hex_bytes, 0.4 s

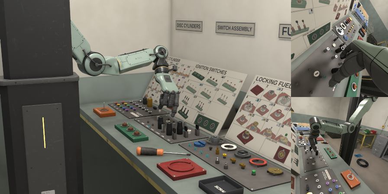R 95 436 1680, -17 98 3, 46 11 -88, 64, tips 20 -2 150, 20 111 150, 8 52 89, -14 48 79. Base. Camera 1347, 0 22 98, 100 1 0

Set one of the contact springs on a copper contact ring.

70E75D8227AD88282D95480285B7FA80E755747800800800800800800800800800
